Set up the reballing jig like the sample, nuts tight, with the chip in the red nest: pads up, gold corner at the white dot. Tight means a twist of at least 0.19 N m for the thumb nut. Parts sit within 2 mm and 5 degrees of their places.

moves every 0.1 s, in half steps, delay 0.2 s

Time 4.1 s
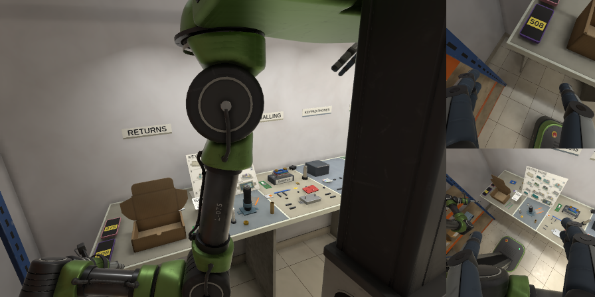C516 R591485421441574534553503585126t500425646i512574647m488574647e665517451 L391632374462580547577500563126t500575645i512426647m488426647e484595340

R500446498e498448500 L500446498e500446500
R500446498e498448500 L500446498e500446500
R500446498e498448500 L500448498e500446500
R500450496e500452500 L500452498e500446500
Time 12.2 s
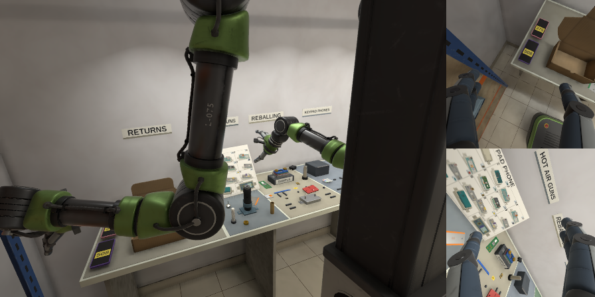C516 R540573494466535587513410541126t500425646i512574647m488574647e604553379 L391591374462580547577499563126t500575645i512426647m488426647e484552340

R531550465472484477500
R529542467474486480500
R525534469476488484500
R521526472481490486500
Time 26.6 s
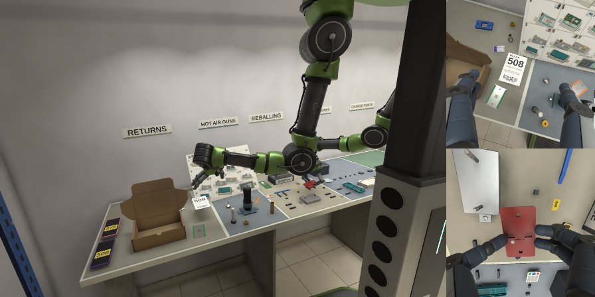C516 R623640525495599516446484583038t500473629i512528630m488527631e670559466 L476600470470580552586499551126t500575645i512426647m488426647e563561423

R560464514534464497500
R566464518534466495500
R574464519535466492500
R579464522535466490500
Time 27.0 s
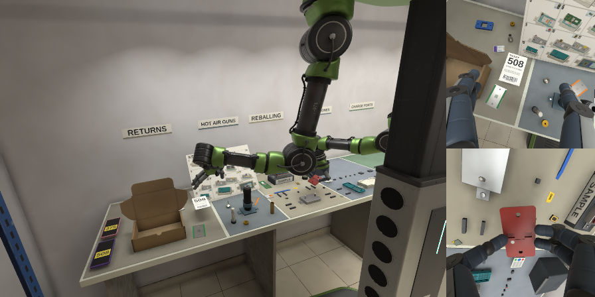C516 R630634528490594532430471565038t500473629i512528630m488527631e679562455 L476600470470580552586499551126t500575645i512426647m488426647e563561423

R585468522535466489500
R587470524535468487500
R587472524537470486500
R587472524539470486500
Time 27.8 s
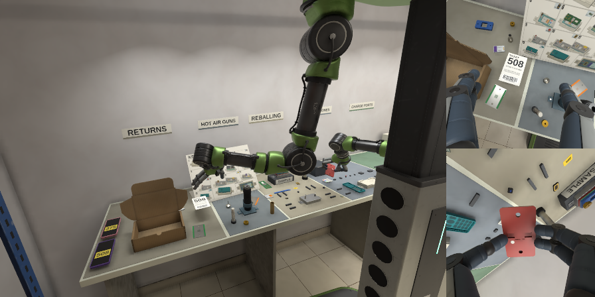C516 R657624536485577562409464522038t500473629i512528630m488527631e695561432 L476600470470580552586499551126t500575645i512426647m488426647e563561423

R524488504514492495500
hold
hold
hold
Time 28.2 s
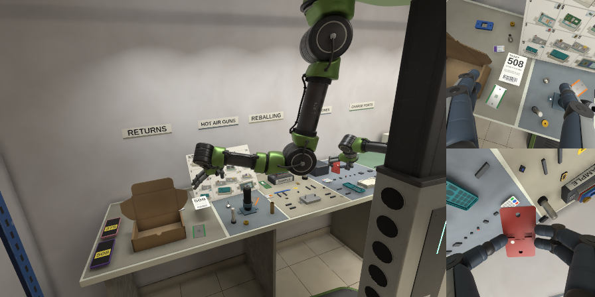C516 R664621538483570569406467510038t500473629i512528630m488527631e696560427 L476600470470580552586499551126t500575645i512426647m488426647e563561423

hold
hold
hold
R502500498
hold
R500500498
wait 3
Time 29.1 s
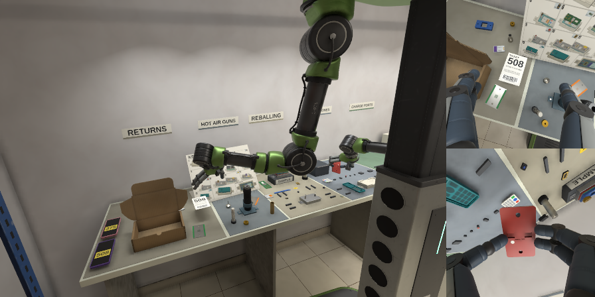C516 R664621538483570569406467510038t500473629i512528630m488527631e697560427 L476600470470580552586499551126t500575645i512426647m488426647e563561423

hold
hold
R502500498
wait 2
R497500494500496496500
R491502491499492492500
R480504484498484484500
R472504477498476476500
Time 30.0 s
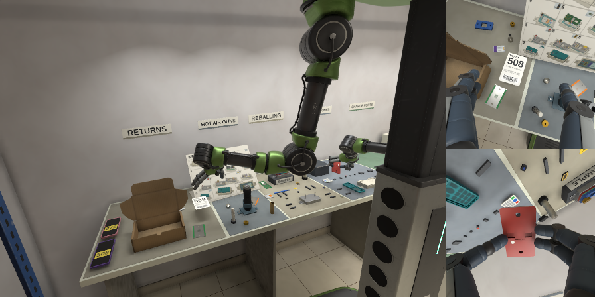C516 R663621538483571569405469508038t500473629i512528630m488527631e697560427 L476600470470580552586499551126t500575645i512426647m488426647e563561423

R463504471495470470500i500498500m500495498
R459504470495468468500
R457504470495466468500
R457506470495464468500
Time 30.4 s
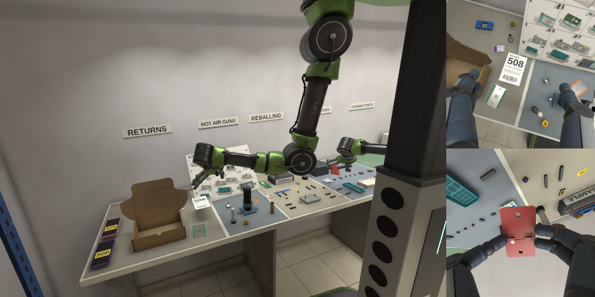C516 R657622534484575565402484494038t500473629i512528631m488527631e699560429 L476600470470580552586499551126t500575645i512426647m488426647e563561423

R459504468495462470500
R459504468493462471500
R459502470493462473500
R459502472493462473500
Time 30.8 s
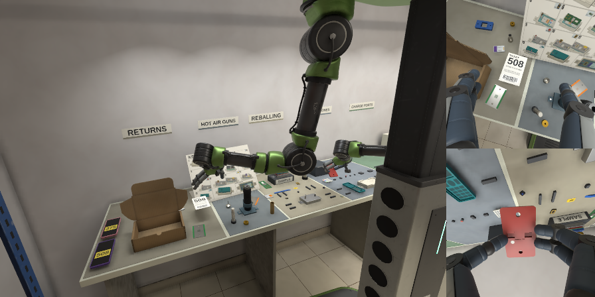C516 R650623529485579559403501474038t500473629i512528631m488527631e701560432 L476600470470580552586499551126t500575645i512426647m488426647e563561423

R459502472493462473500
R459502470493460475500
R459504470493460475500
R461504470491458475500
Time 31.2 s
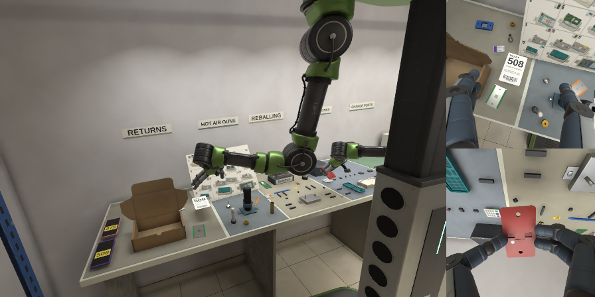C516 R643624524486584553412514454038t500473629i512528631m488527631e702560434 L476600470470580552586499551126t500575645i512426647m488426647e563561423

R461506472492458477500
R461506472490458477500
R463506473490460479500
R461504474490458479500
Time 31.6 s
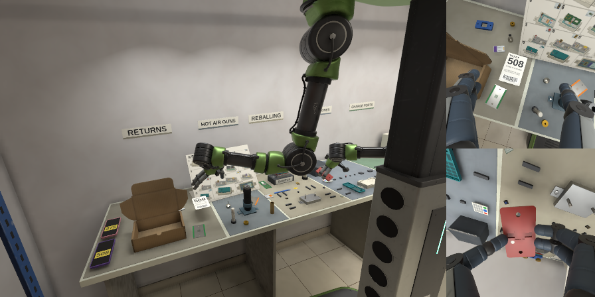C516 R636625519486588545428523434038t500473629i512528631m488527631e702560437 L476600470470580552586499551126t500575645i512426647m488426647e563561423

R463506473490458479500
R461506474490458479500
R463508473488458481500
R463508473488458481500
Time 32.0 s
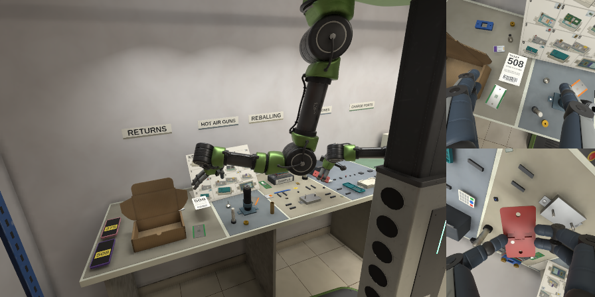C516 R630626515488592537449526418038t500473629i512528631m488527631e701561439 L476600470470580552586499551126t500575645i512426647m488426647e563561423

R465508475486458483500
R465508475486456483500
R463508475486456485500
R465508475486456485500
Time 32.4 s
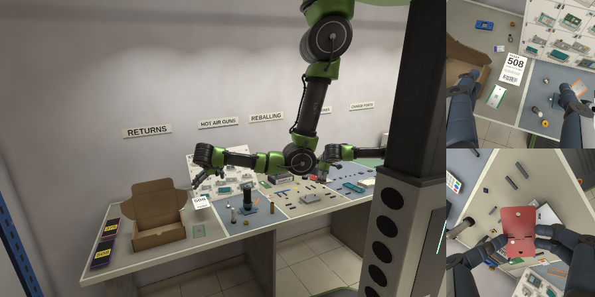C516 R623628511491596527473524407038t500473629i512528631m488527631e699561440 L476600470470580552586499551126t500575645i512426647m488426647e563561423

R466510477486458485500
R468512479484458485500
R468516481484456485500
R472518483485456487500
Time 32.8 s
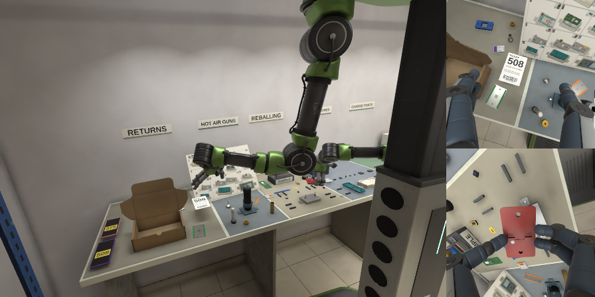C516 R617630507494598517499517401038t500473629i512528631m488527631e696562442 L476600470470580552586499551126t500575645i512426647m488426647e563561423

R476524484483458488500
R481528488483460490500
R485536491485466491500
R493540493487474493500
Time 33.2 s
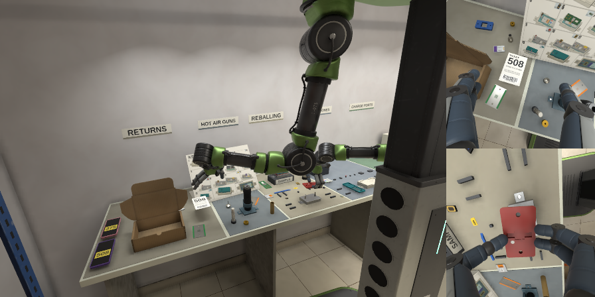C516 R613633504499600507524507403038t500473629i512528631m488527631e693562443 L476600470470580552586499551126t500575645i512426647m488426647e563561423

R498536496
R500528498
R502518498
hold
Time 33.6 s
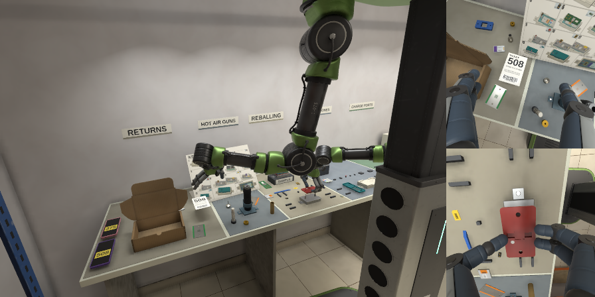C516 R612640503502600501535500406038t500473629i512528631m488527631e690562445 L476600470470580552586499551126t500575645i512426647m488426647e563561423

hold
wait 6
R502500500
R502502500502500498500
R504506500502498496500
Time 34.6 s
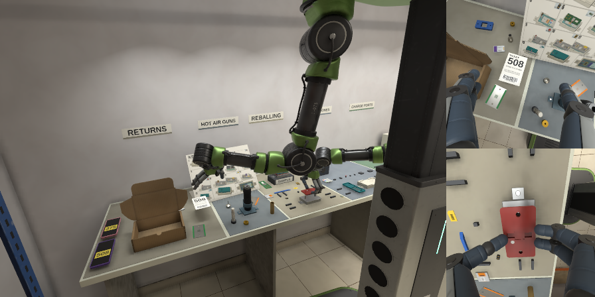C516 R612641503501600501535500406038t500473629i512528631m488527631e689562445 L476600470470580552586499551126t500575645i512426647m488426647e563561423

R504508498502498496500
R504508498
R502510498
R502510500
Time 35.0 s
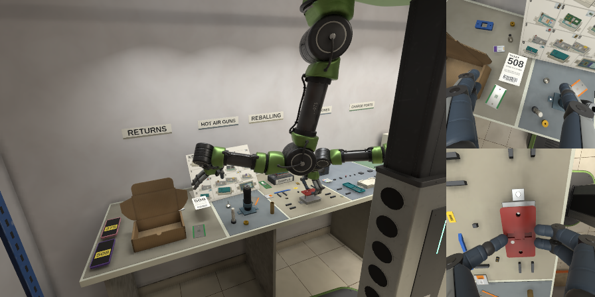C516 R612642503503600502536500407038t500473629i512528631m488527631e689562445 L476600470470580552586499551126t500575645i512426647m488426647e563561423

R502512500
R502514500
R502516498
R504518498
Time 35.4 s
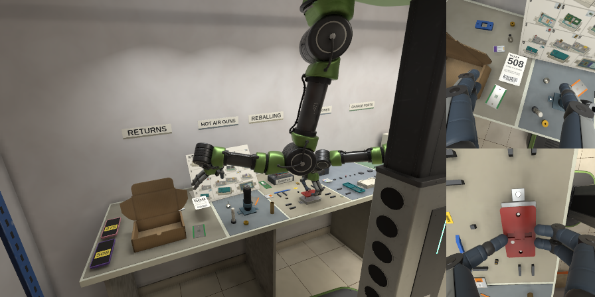C516 R612644503504600502536500407038t500473629i512528631m488527631e688562446 L476600470470580552586499551126t500575645i512426647m488426647e563561423

R504518498
R502518498
R502518500
R502514500
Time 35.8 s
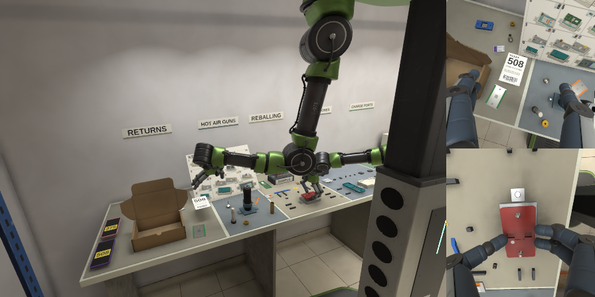C516 R612648503504600502536500407038t500473629i512528631m488527631e687562446 L476600470470580552586499551126t500575645i512426647m488426647e563561423

R502510500
R502506498
hold
hold
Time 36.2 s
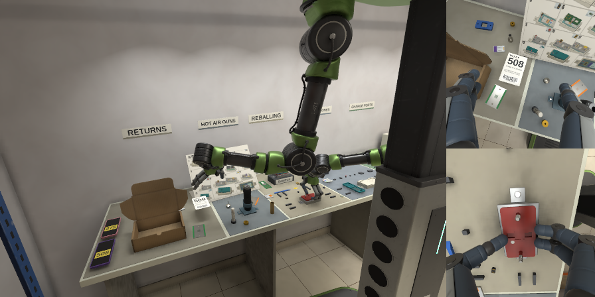C516 R612650503504600502536500407038t500473629i512528631m488527631e686562447 L476600470470580552586499551126t500575645i512426647m488426647e563561423

hold
Rt500502499i500499500m500497499
Rt500501500i500499500m500500501
Rt500498500i500502500m500502500
Rt500497500i500503500m500503500
Rt500496500i500504500m500504500
hold
Rt500497500i500501500
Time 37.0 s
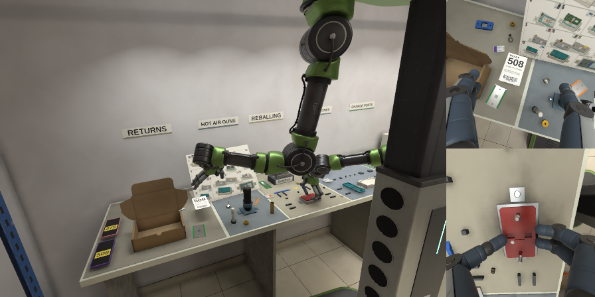C516 R612650503504600502536500407043t500470629i512530631m488530631e686562447 L476600470470580552586499551126t500575645i512426647m488426647e563561423

Rt500499500
Rt500499500
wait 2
R502498500
R502490500m500500499e498490500 L502488498e500490500
R502474500e498476500 L502474498e500476500
R502462500e498464500 L502460498e500464500
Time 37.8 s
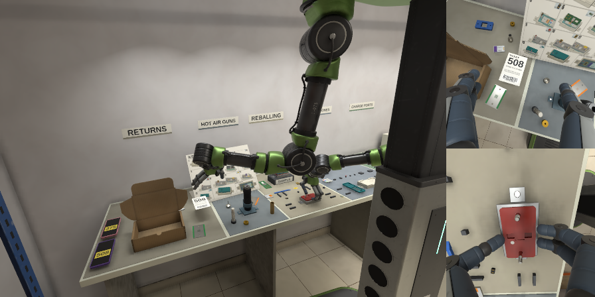C516 R612650503504600502536500407046t500468629i512531631m488531631e686562447 L476600470470580552586499551126t500575645i512426647m488426647e563561423

R502462498e498462500 L504460498e500462500
R504474498
hold
hold
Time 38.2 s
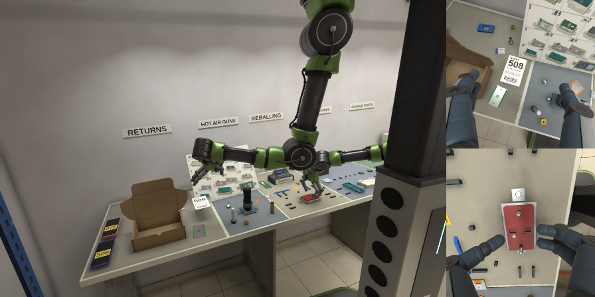C516 R612644503504600502536500407046t500468629i512531631m488531630e686557447 L476594470470580552586499551126t500575645i512426647m488426647e563555423

L502496500
hold
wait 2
R502496498
R502492498
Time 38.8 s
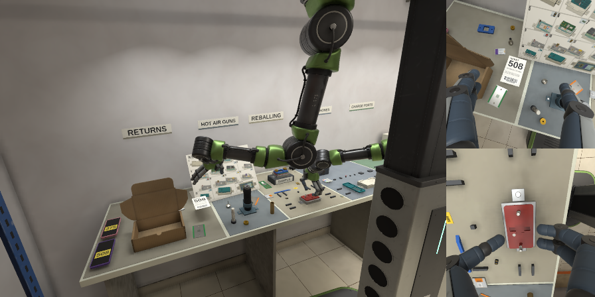C516 R612644503504600502536500407046t500468629i512531631m488531630e687556447 L476594470470580552586499551126t500575645i512426647m488426647e563555423

R508484499502502500500
R516474500502506502500t500504500i500497499m500496500
R538464500507514507500t500512500i500489499m500488500
R560458500509522513500i500488499
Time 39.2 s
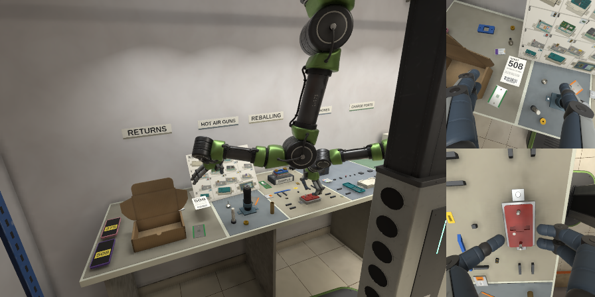C516 R613642503503600502535501406046t500468629i512531631m488531630e688556446 L476594470470580552586499551126t500575645i512426647m488426647e563555423

R584458500514530517500t500512500i500488500m500488500
R600462500516536519500t500501500i500499500m500499500
R611470503514538515500t500503499i500498500m500498500
R615476507511540511500t500501500i500499500
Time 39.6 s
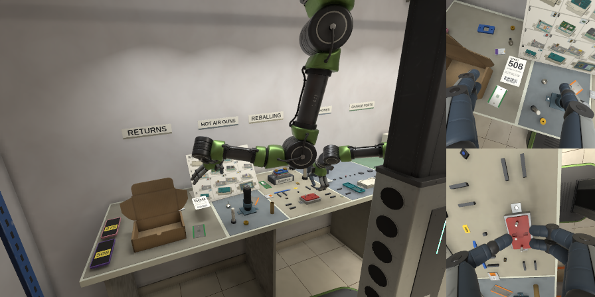C516 R624635504496600509520509402021t500481629i512519630m488518630e700555438 L476594470470580552586499551126t500575645i512426647m488426647e563555423

R616486511504542504500t500503499m500497499
R614494515496542496500t500504498i500497499m500496499
R606502516489542491500t500500501i500500501m500500501
R598510516483540490500t500501500i500499500m500499500
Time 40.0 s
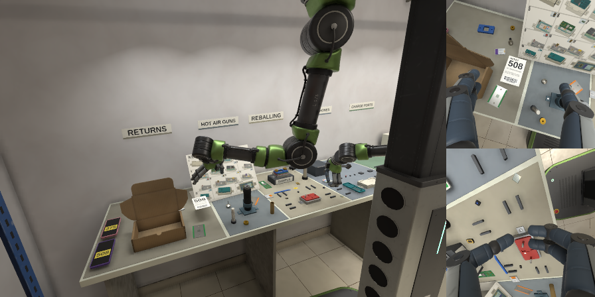C516 R643632505494599513496513401018t500483628i512518630m488517630e708552429 L476594470470580552586499551126t500575645i512426647m488426647e563555423

R584520514483538490500t500500502i500498501m500499501
R567528511485532491500t500501500i500499500m500499500
R547530505489522493500t500503499i500497499m500497499
R526526503493512495500t500501500i500499500m500499500
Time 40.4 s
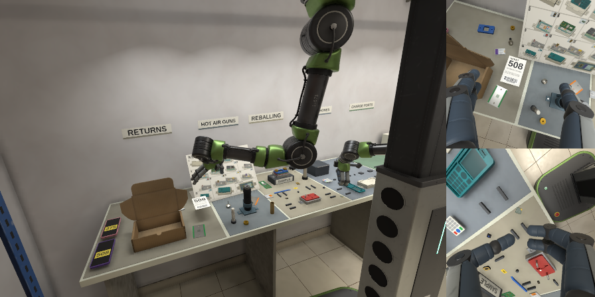C516 R657635508501600504475504403016t500483629i512517631m488516631e703552425 L476594470470580552586499551126t500575645i512426647m488426647e563555423

R512516501t500502499i500498499m500498499
Rt500499501i500499501m500500501
R504502500500502500500
hold
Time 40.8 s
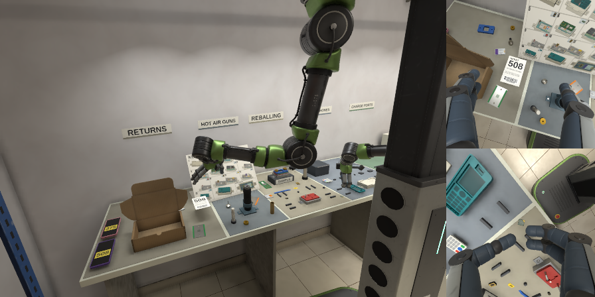C516 R660638508504600501470502405013t500485629i512515630m488515630e701553426 L476594470470580552586499551126t500575645i512426647m488426647e563555423

hold
hold
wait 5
R500510498
R498524498
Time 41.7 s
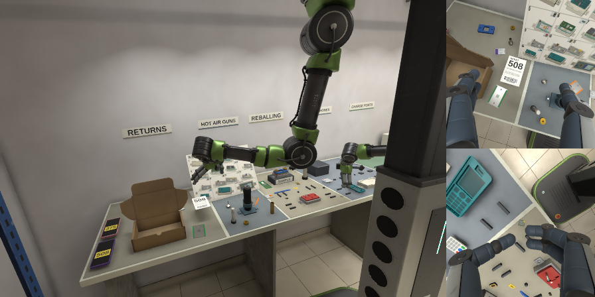C516 R661638508504600501470502405014t500484629i512515631m488515631e701553426 L476594470470580552586499551126t500575645i512426647m488426647e563555423

R496544498500498500500
R496560498
R496566498
R498560498
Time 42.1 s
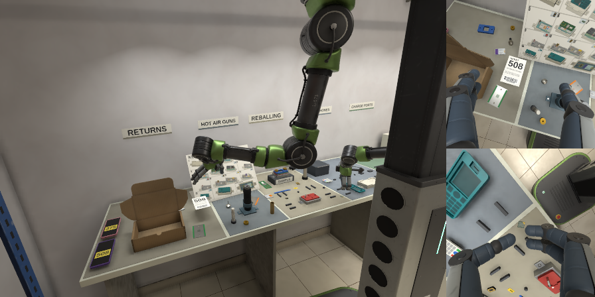C516 R660644508504600501470502405014t500484629i512515631m488515631e700553428 L476594470470580552586499551126t500575645i512426647m488426647e563555423

R500548498
R500536498
R500526498
R502518498500500502500
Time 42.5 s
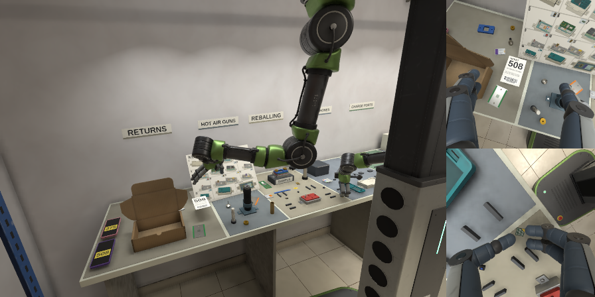C516 R659653508504600501470502404014t500484629i512515631m488515631e698554431 L476594470470580552586499551126t500575645i512426647m488426647e563555423

R502512500
R502508500
hold
hold
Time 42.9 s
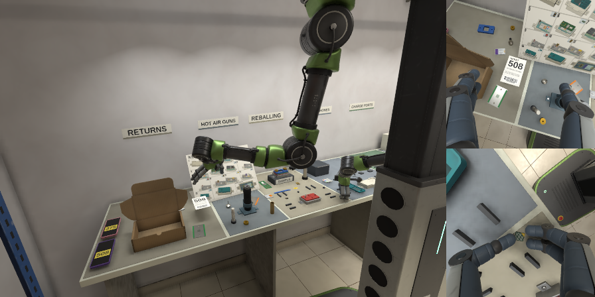C516 R659656508503600501470502404014t500484629i512515631m488515631e697555432 L476594470470580552586499551126t500575645i512426647m488426647e563555423

hold
Rt500504501i500494500m500495500
hold
Rt500504501m500495500
Rt500504501i500494500m500495500
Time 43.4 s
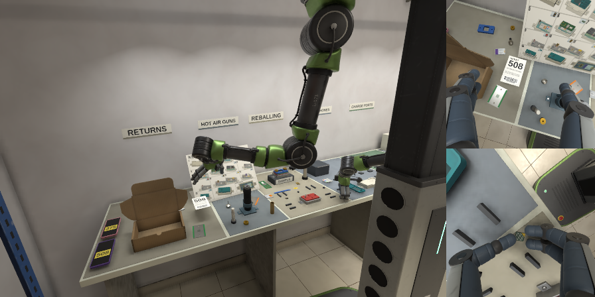C516 R659656508503600501470502404008t500487629i512512631m488512631e697555432 L476594470470580552586499551126t500575645i512426647m488426647e563555423

Rt500504501i500494500m500495500
Rt500504501m500499500
Rt500505500m500500499
Rt500501499i500499499m500498499
